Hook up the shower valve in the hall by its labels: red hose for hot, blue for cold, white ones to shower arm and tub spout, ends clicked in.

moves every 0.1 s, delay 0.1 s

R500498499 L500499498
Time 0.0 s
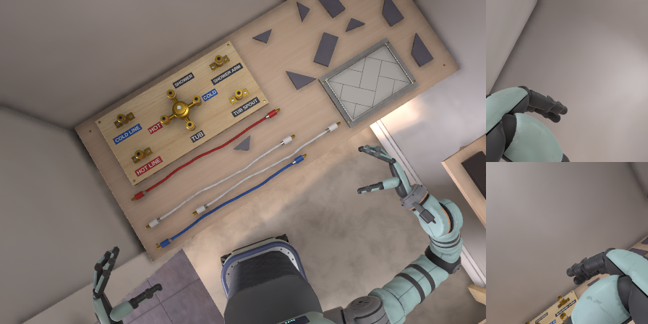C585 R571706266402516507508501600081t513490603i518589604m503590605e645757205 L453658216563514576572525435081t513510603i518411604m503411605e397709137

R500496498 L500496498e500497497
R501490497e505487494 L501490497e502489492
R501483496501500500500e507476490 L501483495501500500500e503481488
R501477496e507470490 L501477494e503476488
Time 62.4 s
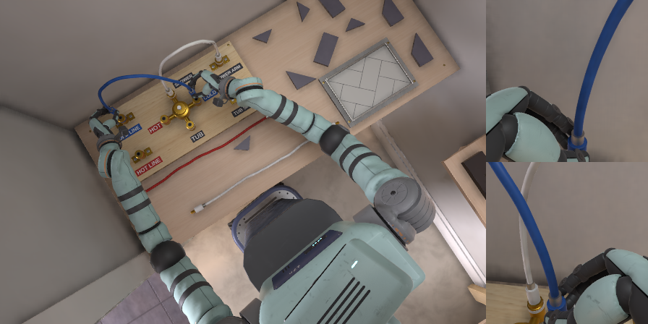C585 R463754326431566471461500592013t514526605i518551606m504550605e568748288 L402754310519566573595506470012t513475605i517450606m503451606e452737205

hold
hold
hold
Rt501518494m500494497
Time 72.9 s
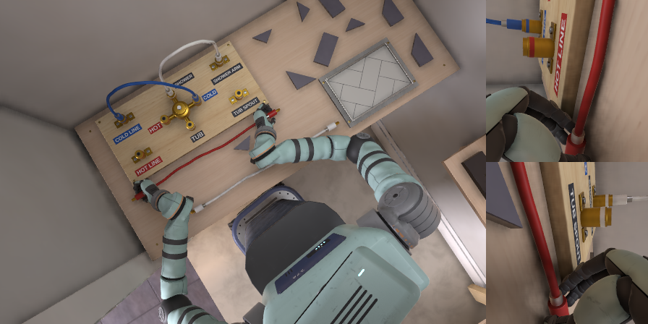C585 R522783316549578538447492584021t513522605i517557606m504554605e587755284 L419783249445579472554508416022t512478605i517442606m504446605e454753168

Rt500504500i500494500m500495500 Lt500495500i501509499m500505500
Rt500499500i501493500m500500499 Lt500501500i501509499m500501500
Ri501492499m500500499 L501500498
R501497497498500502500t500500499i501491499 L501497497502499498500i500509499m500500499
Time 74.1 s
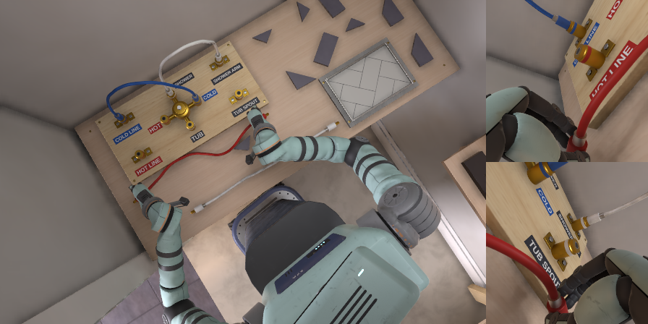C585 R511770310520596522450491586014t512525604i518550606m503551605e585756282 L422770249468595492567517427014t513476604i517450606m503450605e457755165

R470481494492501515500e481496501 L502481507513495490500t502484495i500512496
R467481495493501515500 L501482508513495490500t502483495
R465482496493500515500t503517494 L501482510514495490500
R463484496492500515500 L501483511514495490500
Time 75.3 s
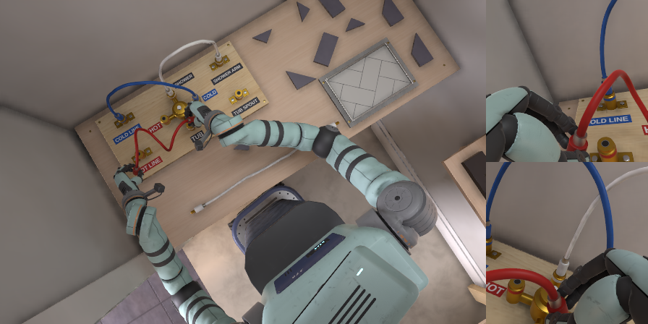C585 R459754306455588487458492591013t512525604i517550606m503551605e560744287 L421754268510586549589514457013t513476604i519450606m503451605e462757176

R466501506492500516500e490487507 L496501518514494490500
R470504507493501515500e490487507 L495503517513495490500
R474506508494501514500e491487506 L495505515512496491500
R482505507495500511500e492490503 L497505512509496494500
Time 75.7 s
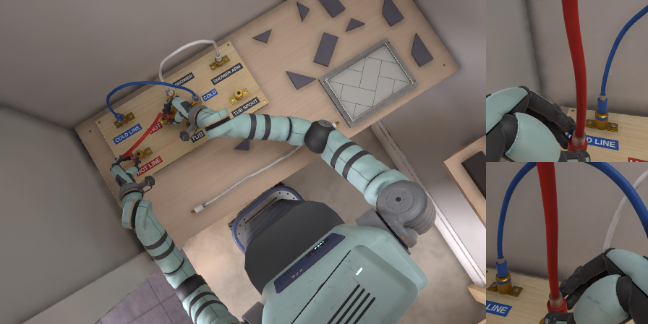C585 R443755308436573477460494592013t513525604i517550606m503551605e554738290 L419754277518573566594507466012t513476604i519451606m503451605e465758181

R490503505497500508500e495496499 L498503508506497496500
R496501502 L500500503503499498500
hold
hold
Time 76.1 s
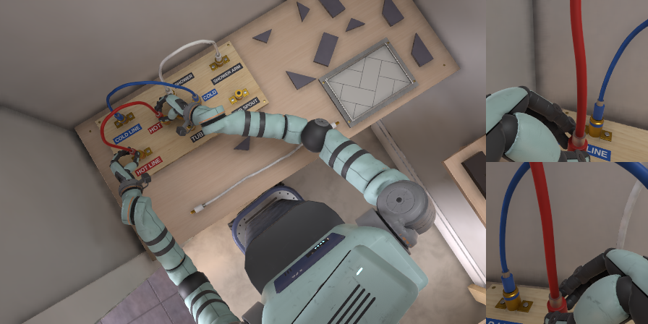C585 R438756310430566474461494592013t513525604i517550606m503551605e552736290 L418756280520566572595505470012t513476604i519451606m503451605e467758182

hold
hold
hold
hold
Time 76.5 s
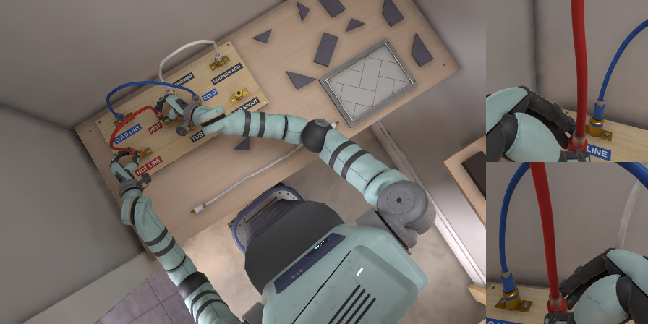C585 R438756310430566474461494592013t513525604i517550606m503551605e552736290 L418756280520566572595505470012t513476604i519451606m503451605e467758182

R501499501 Li498512495m501505498
hold
R502498499499500500500
hold
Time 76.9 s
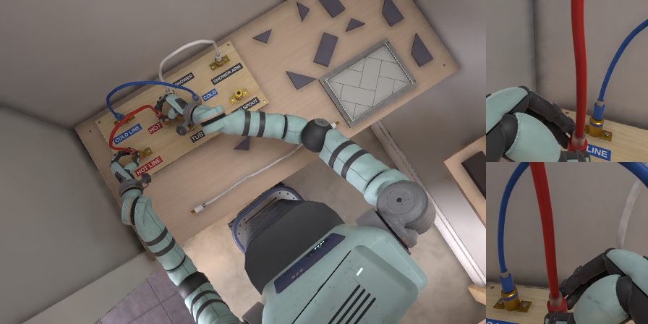C585 R438756310430566474461494592013t513525604i517550606m503551605e552736290 L418756280520566572595505470012t513476605i518451606m504451605e467758182

hold
R501502500498500500500 L501502500500500499500
R501506500497500500500 L500506500
R502508500496500500500 L500509500500500499500
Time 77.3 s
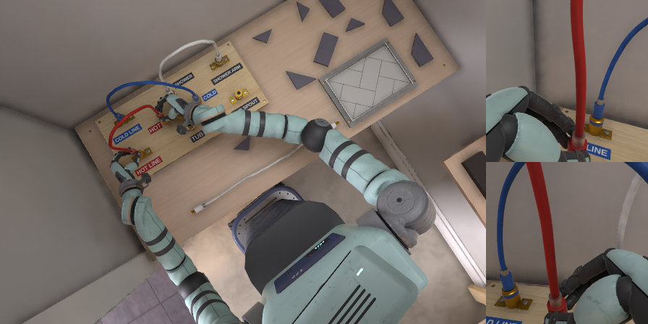C585 R438757310430566472461497592013t513525604i517550606m503551605e552736290 L417757280520566572595504470012t513476605i518451606m504451605e467758182

R502509500 L500510500499500499500
R502508500498500500500 L501509500
R502507500 L501507500
R501505499 L501504499
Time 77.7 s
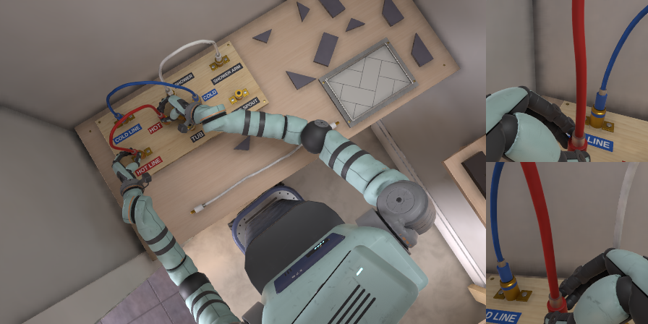C585 R438762310430564470461501592013t513525604i517550606m503551605e552736290 L417762280521566572595502470012t513476605i518451606m504451605e467759182

R501503499 L501503499
hold
hold
hold
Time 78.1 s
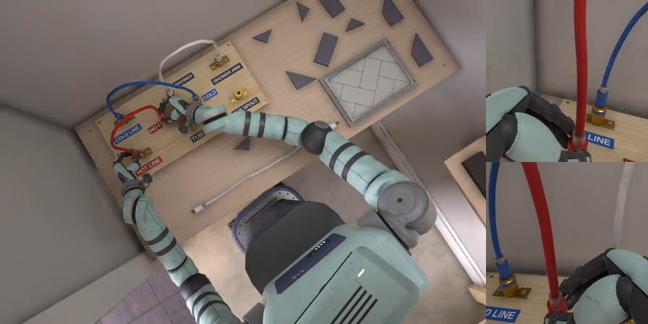C585 R438763310430564470461501592013t513525604i517550606m503551605e552737289 L417763280521566572595503470012t514476605i518451606m504451604e468759181

hold
hold
Rt501516495
hold
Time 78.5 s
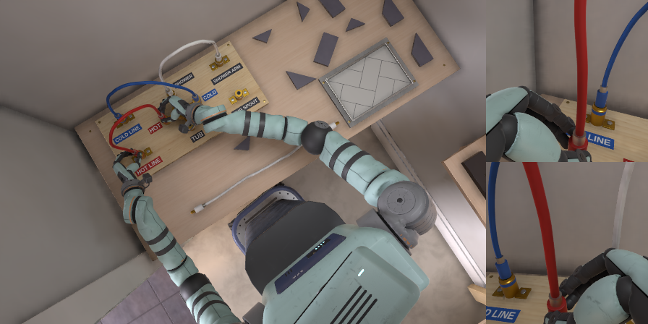C585 R438763310430564470461501592013t513525604i517550606m503550605e551737289 L417763280521566572595503470012t514476605i518451606m504451604e468759181

Lt499483495m500504499
hold
hold
R500501499t501520493i499485494m500494498 Lt500479492i499514494m500505497
Rt503532485i499478489m501490495 L501502500t502468485i498522489m500509495
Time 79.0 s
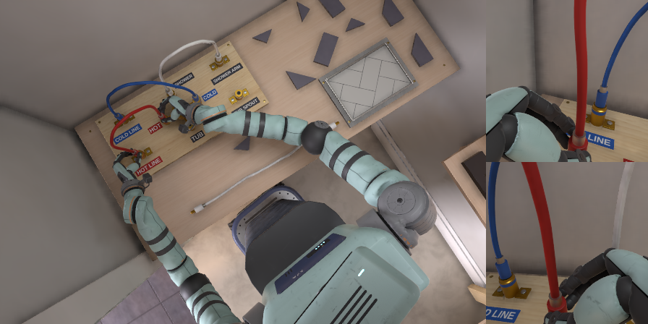C585 R438763310430564470461501592013t513525604i517550606m503550605e551737289 L417763280521566572595503470012t514476605i518451606m504451605e468759181

Rt504537480i499474486m501488494 Lt503463480i498525486m500511494
R501502499i499473486 L502502500t503463480i498526486m500512494
R500503499501500500500t504537480 L501503500
R500504499 L501505500500500501500m502513494
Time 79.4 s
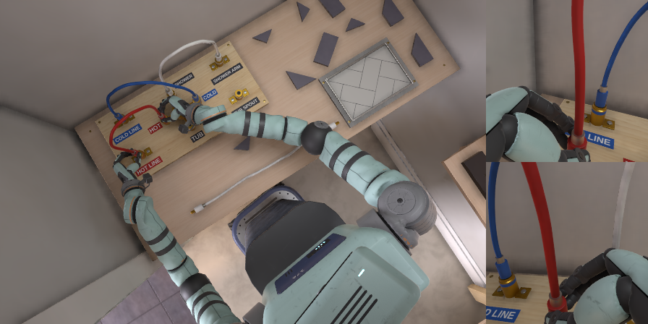C585 R438763310429564470461500592012t513526604i518550606m504550604e551737289 L417763280521566572595503470011t513474604i518451606m502451604e468759181

R500507499501500500500 L502507500
R500510499502500501500 L502509500500500502500
R501510499502500501500 L501510500501500503500
R501512500502500500500 L501512501501500503500
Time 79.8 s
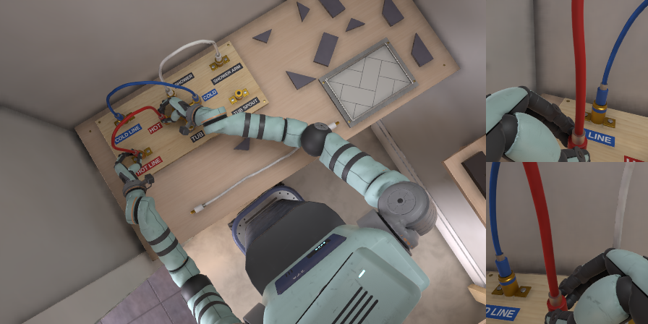C585 R438765310429564471461498592012t513526604i518550606m504550604e551738288 L417765280519566573595505470011t514474604i518450606m506451605e468760180

R500514500 L501514501
R499516500501501499500 L500516501499500501500t503464480m498513494
hold
hold
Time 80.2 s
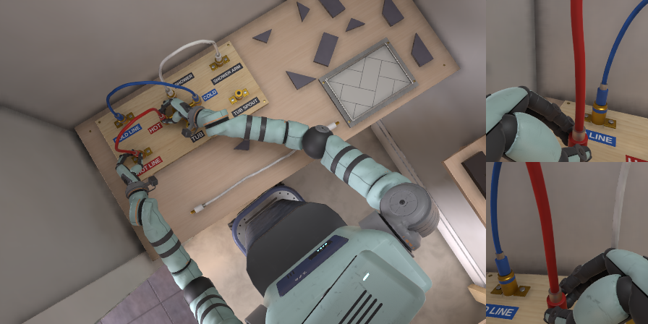C585 R439766310427563473461494592011t516528604i518551606m504551605e551739287 L418766279516565575595510470011t517473604i518449606m507450605e469760179

Rt502535481 L500510502
hold
hold
hold
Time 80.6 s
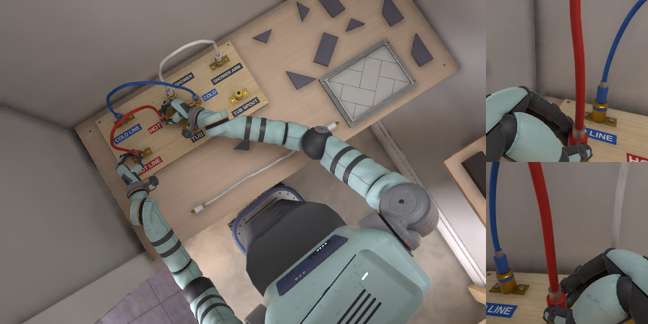C585 R438767310427563473461494592011t517528603i519552606m504551605e551739287 L418767279516565574595510470011t518473603i518449606m505450605e470760179

hold
hold
hold
hold
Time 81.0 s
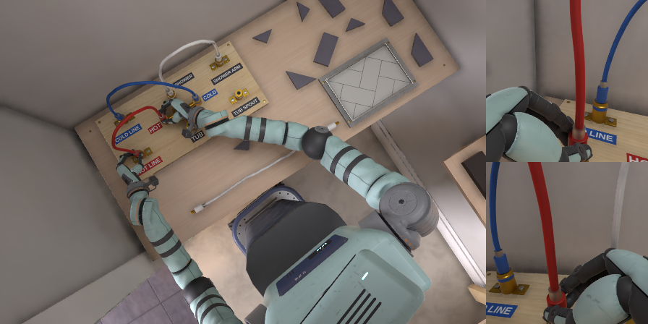C585 R438767310427563473461494592011t517528603i519552606m504551605e551739287 L418767279516565574595510470011t518473603i518449606m505450605e470760179

R499506500498500498500 L500506502497500497500
R499503500497500497500 L500503502497500496500
R499500501497500497500 L500500502498500496500
R499497500497500498500 L500497501498500496500
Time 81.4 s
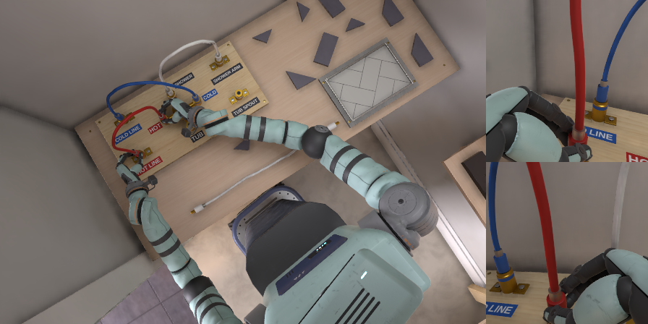C585 R438767310428564472461497592011t516528604i518552606m504552605e551739287 L418767279518566573595507470011t517473603i518449606m505450605e469760180

R499496500 L500497501498500497500
R500496500499500500500 L500496501499500498500
R501496500499500500500
hold
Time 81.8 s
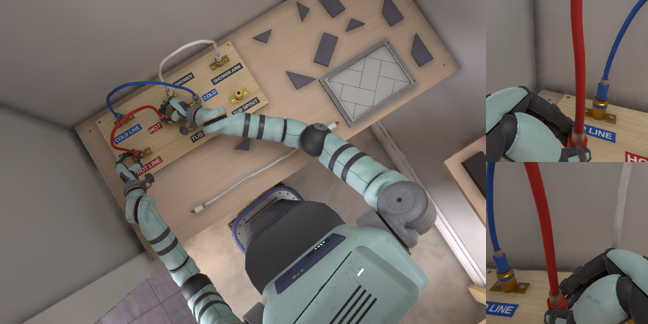C585 R438766310430564470461500592011t514527604i518551606m504551605e551738288 L417766280521567572595503470011t515474604i517450606m505450605e469760181

R501497499
Rt505536479
Rt504529486i499478490m500491496 Lt503471487i499521491m499510496
R501496500t501510497i500492498m500497499 L501496499t501490497i500507498m500503499
R502496500t500499500i501500500m500501500 Lt500501500i500499500m500499500
R504495500t500499500i501501500 L501494498t500501500i499499500m501498500
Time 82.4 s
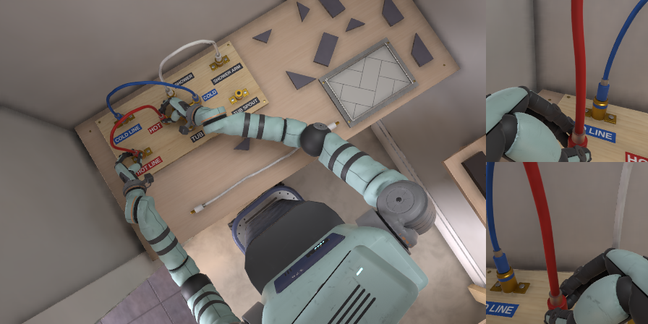C585 R438766310430564470461500592012t514526604i517551606m504551605e551738288 L417766280521567572595502470012t516474604i518449606m504450605e469760181

R505493501t501499500i500502500m500502500 L501493496t500501500i499498500m501498500
R506494501t501499500i500502500m500503500e504497506 L500493494t500501500i499498500m501497500
R508494500t500496499i500506499m500506500 L501493493t500504499i500493499m500494500
R513492498501500498500t499491500i500511499m500511501 L503492489498501502500t499509500i500489499m499489500
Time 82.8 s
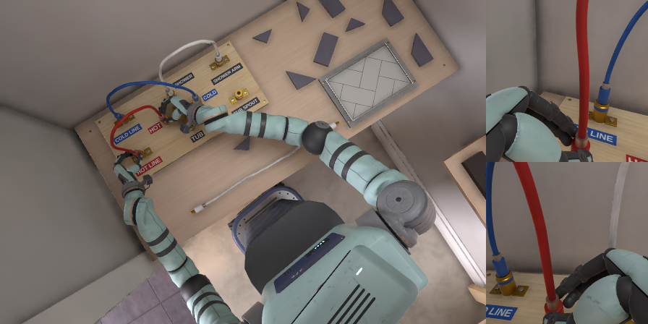C585 R439764310430564470461500592017t514524604i518554607m504553605e553738289 L417764278521566572595502470017t515477604i517447606m505448605e468760180

R519490496503499495500t499486500i500515499m500516501 L506491484495502503500t498513500i501485499m499485500
R528489494506499491500m500513500 L510489480492503506500i500488500m499487500
R535489493507498488500m500507499 L514488478489503508500m499492500
R540490495508498487500 L516489479487504509500i500497500e496499490
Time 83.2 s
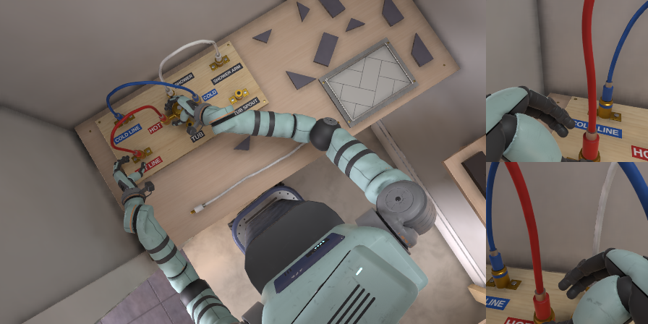C585 R448760309435571473461499592042t513513604i518567606m504568606e560740292 L419760272519572566594505467042t514488604i517433605m505434605e468760176

R542492497509498486500 L517492482486505510500e494498492
R543495499509498485500 L517495484486505510500
R545496501509497484500m500500501 L518496485486505510500
R548498502509497484500e526494513 L519497487486505510500
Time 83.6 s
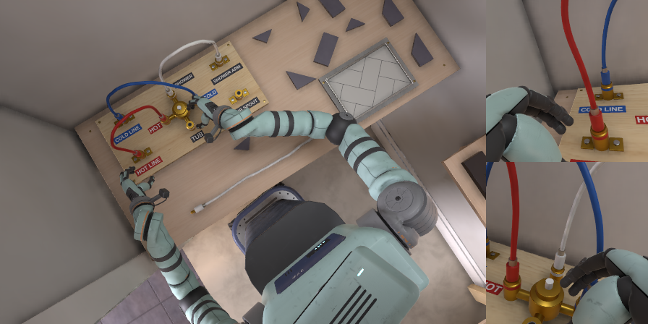C585 R466758308451586482457495590048t513509604i518570606m504569605e570740297 L426758263511586549591511460047t513491604i517430605m504431605e467760172

R549499503509498484500 L520498488486505510500
R550500504509498485500 L520499488486505510500
R549501505509498485500 L519501489487504509500
R548502506509498485500 L518502491487504509500
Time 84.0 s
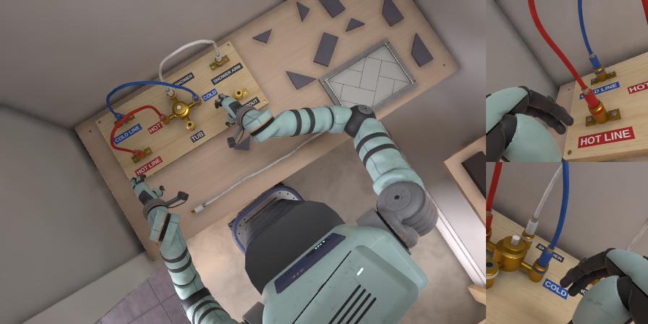C585 R488758311472596494453492588048t513509604i518570606m504570606e583739301 L434758257500596529585516450047t513491604i517430605m504431605e468761172

R548503506508498486500 L518503492487505509500
R548504507508498485500e531490505 L519504492487505509500
R549505508509499485500e531488505 L519505493486504510500
R548507509509499485500 L518505494486504510500
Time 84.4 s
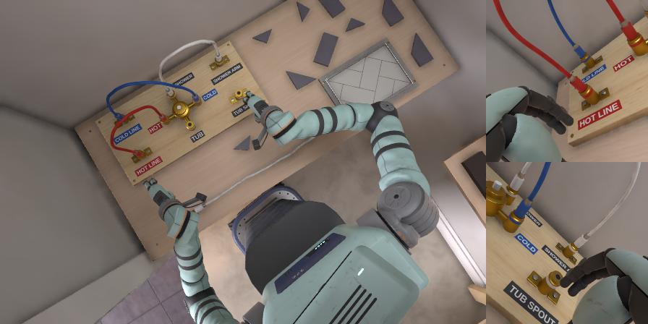C585 R510760314493600507448490585048t513509604i518570606m504570606e597736304 L442760253487599510579516441047t513491604i517430605m504431605e471762173

R547508509509498484500 L517507494486505510500
R544508509509498484500 L516508495486505510500e503500504
R541509509510498484500 L515509496486504510500e502499505
R536510509510498484500 L513510498486504510500
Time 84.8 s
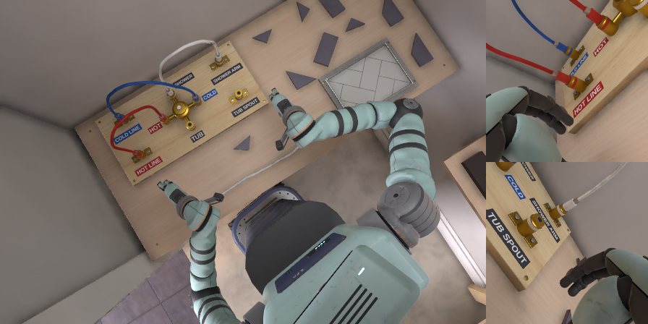C585 R531763319515597521444490582048t513509604i518570606m504570606e611731304 L449763250471595490572515433047t513491604i517430605m504431605e474763175

R532511509509499484500 L511510499486505510500
R527511508509499485500 L509511500487505509500
R522509507509498487500 L507510500488504509500
R515507505506499490500 L505508499490503507500
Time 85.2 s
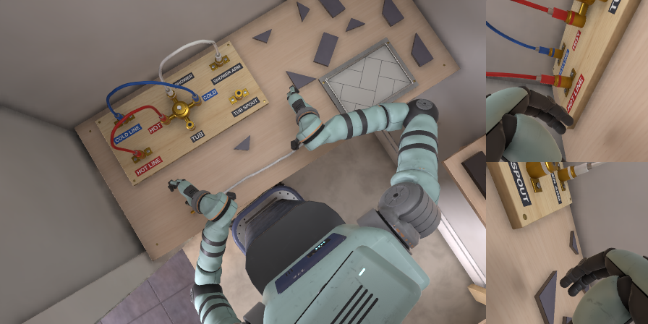C585 R546768324536586536440492579048t513509604i518570606m504570606e618728303 L454768249456586473565510425047t513491604i517430605m504431605e475763177

R509505503504500493500 L503505499494502504500
hold
R501499499501499499500
L500499499500500500500
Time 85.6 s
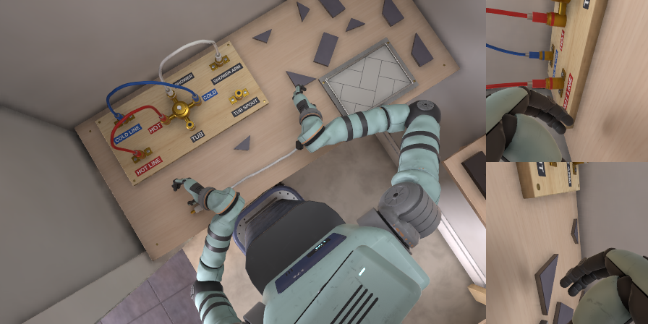C585 R551771326544579542438493578048t513509604i518570606m504570606e619728302 L455770249449579466562507422047t513491604i517430605m504431605e475763178

hold
hold
hold
R499498498 L499499499
hold
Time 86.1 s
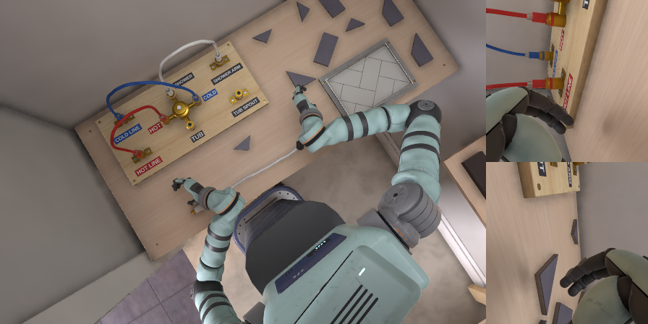C585 R551771326544579543437493578048t513509604i518570606m504570606e620728302 L455770249449579466562507422047t513491604i517430605m504431605e475763179

R499498498
hold
hold
hold
B496501497
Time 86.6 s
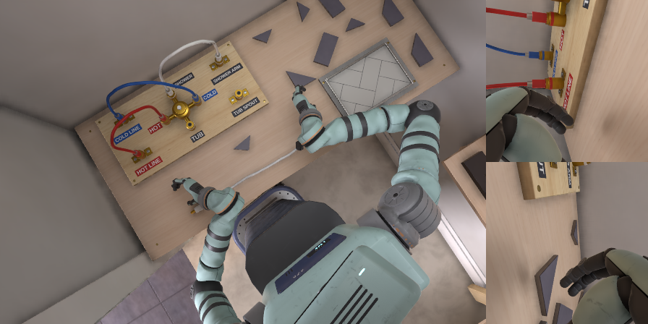C585 R551770326544579543437493578048t513509604i518570606m504570606e619728302 L455771249449579466562507422047t513491604i517430605m504431605e475763179

B484505488
B469509478
B459512472
B458512471
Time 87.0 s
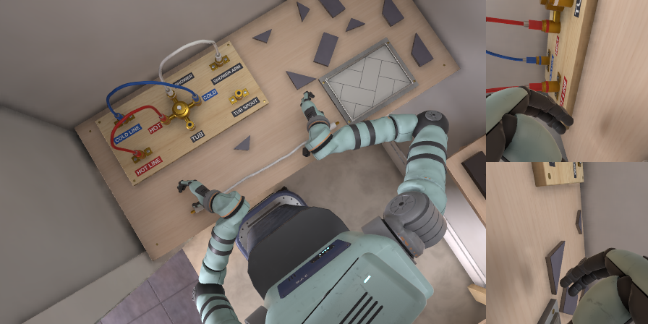C585 R560771318546579540441494581048t513509604i518570606m504570606e626729293 L460771246447579468559506419047t513491604i517430605m504431605e477763174

B465510475
B480506485
hold
hold
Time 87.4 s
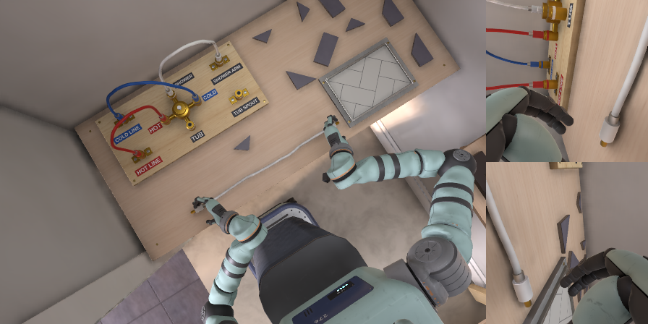C585 R574769302548579539446492584048t513509604i518570606m504570606e638728273 L470769236445579473553508416047t513491604i517430605m504431605e481762166

hold
hold
L503496493
hold
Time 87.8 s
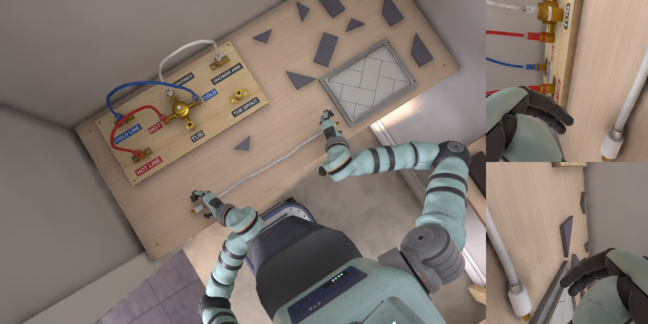C585 R572771305548579537446493584048t513509604i518570606m504570606e638728274 L468771239445579471554507416047t513491604i517430605m504431605e481763166

hold
hold
hold
hold
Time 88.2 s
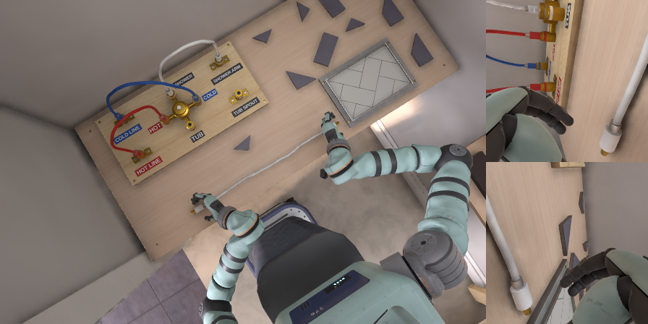C585 R573771304548579538446493584048t513509604i518570606m504570606e638728273 L469771238445579472554507416047t513491604i517430605m504431605e481762166

R499503499500501500500t500506500i500495500m500495500 L499504499t500494500i500505500m500505500
R497510500 L498510500500501500500
R495516501501502500500i500495500m500495500 L496516501500502500500i500505500m500505500
R495520502501502500500t500504500i500495500m500494500 L495520501t499496500i500505500m500505500
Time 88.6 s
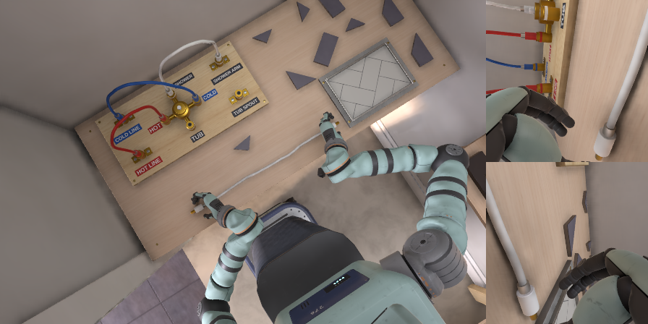C585 R572774305549579537447493585040t513514604i518566606m504566606e637730273 L468774239445579472553507415039t513486604i517434605m504435605e480762166

R497519501500501500500t500504500i500494500m500494500 L497519501500501500500t499496500i500505500m500505500
R499514499i500494500m500494500 L499515500i500505500m500505500
R500509498500500500500t500504500i500494500m500494500 L500509498t500496500i500505500m500505500
R500504499i500494500m500494500 L501504498t500496500i500505500m500505500
